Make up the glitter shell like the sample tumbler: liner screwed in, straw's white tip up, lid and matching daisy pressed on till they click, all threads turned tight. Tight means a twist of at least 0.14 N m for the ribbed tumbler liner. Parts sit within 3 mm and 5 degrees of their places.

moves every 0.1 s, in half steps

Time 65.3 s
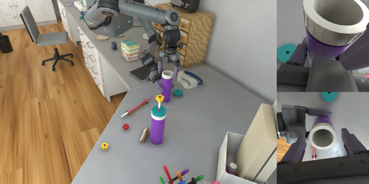C536 R541632474500600500581500442084e470538469 L543655470551546427418500443065e532635597

R500502500500402500500
R500500500500418500500
R500498500500440500500
R500500500500468500500
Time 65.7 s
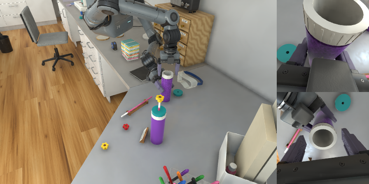C536 R541632474500600500600500510084e470537470 L543655470551546427418500443065e532635597

R500500500
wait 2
R500500500500500500460
R501500498500500500460
R501500498500500500460
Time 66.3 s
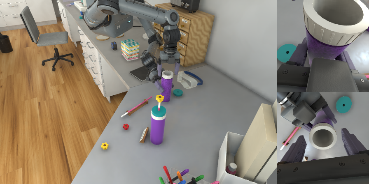C536 R541632474500600500599500514084e470537470 L543655470551546427418500443065e532635597

R500500500
R499500502500500500460
R500500500500500500490
R500500500502500501490
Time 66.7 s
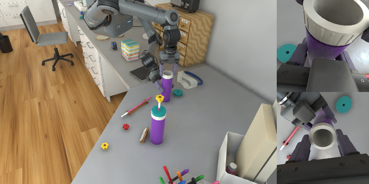C536 R541632473500600499599500514061e470537470 L543655470551546427418500443065e532635597

R500500500502500501490
R500500500500500500500
hold
R500500500500512500500
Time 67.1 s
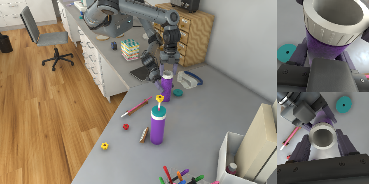C536 R541632473500600500599500513061e470537470 L543655470551546427418500443065e532635597

R500500500500536500500
R500500500500562500500
R500500500500586500500
R500500500500600500500
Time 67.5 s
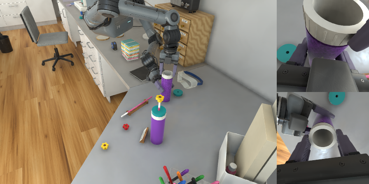C536 R541632473500600500595500470061e470540468 L543655470551546427418500443065e532635598

R500500500500606500500e499514492
R500500500500606500500
R500500500500606500500
R500500500500606500500
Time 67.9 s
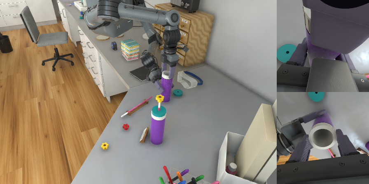C536 R540632474500600500535501406061e469543466 L543655470551547427418500443065e532635597

R501500498500606500500e500500500
R501500498500606500500
R502500501500606500500e500500500
R500500500498606499500e498492503
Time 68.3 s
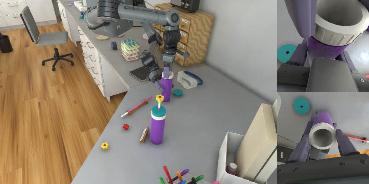C536 R541632474500600501456501410061e469544466 L543655470551546427418500443065e532635597

R500500500498606499500
R501500498500606500500e500502500
R501500498500606500500e502498501
R501500498500604500500
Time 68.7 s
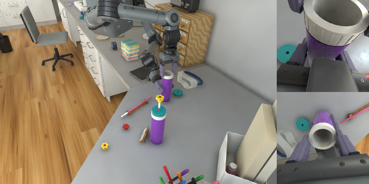C536 R541632474500600501405500469061e469544466 L543655470551546427418500443065e532635597

R500500500500604500500e500498500
R501500498500606500500
R500502500500606500500e500500500
R500500500498608499500e500494503
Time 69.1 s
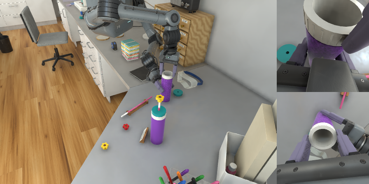C536 R541632474500600501408500538061e469544466 L543655470551546427418501443065e532635597

R498500499498606499500
R500500497500606500500e502500501
R500500497500606500500e502494504
R498500499500606500500e502498501
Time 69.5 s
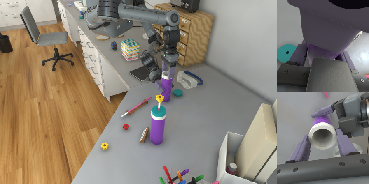C536 R541632473500600500473500596061e469544466 L543655470551546427418501443065e532635597

R500500500499606502500e502498501
R500500500499606502500
R498500499500606500500e498508496
R498500499500594500500e499496502
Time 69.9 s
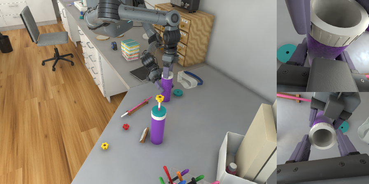C536 R541632473500600500542500591061e470545466 L543655470551546427418500443065e532635597

R498500499500574500500
R500500500499548502500e502498501
hold
R500500500500504500500
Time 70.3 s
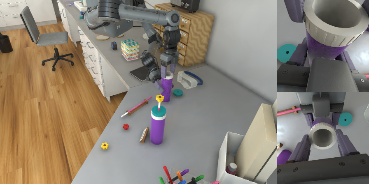C536 R541632473500600500573500568061e470544466 L543655470551546427418500443065e532635597

hold
hold
R500500500500500500523
hold
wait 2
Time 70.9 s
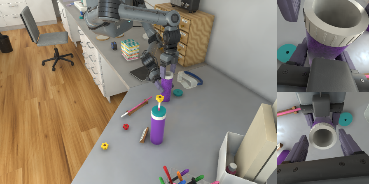C536 R541632473500600500573500568079e470545466 L543655470551546427418500443065e532635597

hold
hold
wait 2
R500500500500486500500
R500500500500464500500
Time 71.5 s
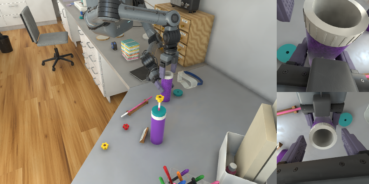C536 R541632473500600500570500571084e470544466 L543655470551546427418500443065e532635597

R500500500500440500500
R500500500500420500500e501484508
R500500500500408500500
R500500500500402500500
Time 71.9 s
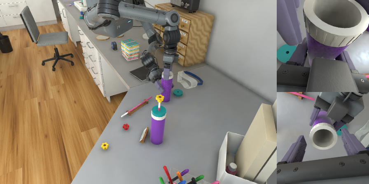C536 R541632473500600500521500598084e470542467 L543655470551546427418500443065e532635597

R500500500500402500500e500480510
R500500500500402500500
R500500500500402500500e497498500
R500500500500402500500
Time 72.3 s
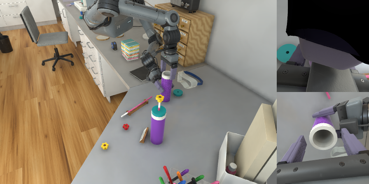C536 R541632473500600500448500586084e470539469 L543655470551546427418500443065e532635597

R500500500500412500500
R502500501500430500500e498504496
R500500500500454500500
R498500499500480500500
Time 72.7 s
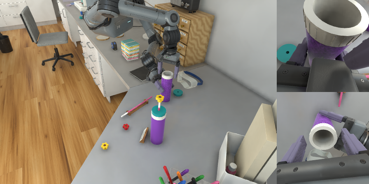C536 R541632473500600500412500547084e470540468 L543655470551546427418500443065e532635597

R500500500
hold
hold
R500500503500500500460
R500500503500500500460
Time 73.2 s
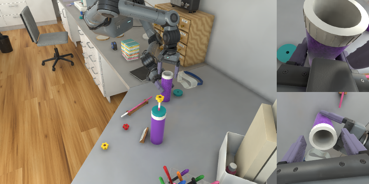C536 R541632474500600500411500545084e470539468 L543655470551546427418500443065e532635597

R502500501500500500460
hold
hold
R500500500500504500460
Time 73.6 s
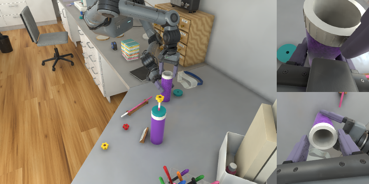C536 R541632474500600500411500545061e470539468 L543655470551546427418500443065e532635597

R500500500500524500460
R500500500500548500490
R500500500500566500490
R500500500500580500490
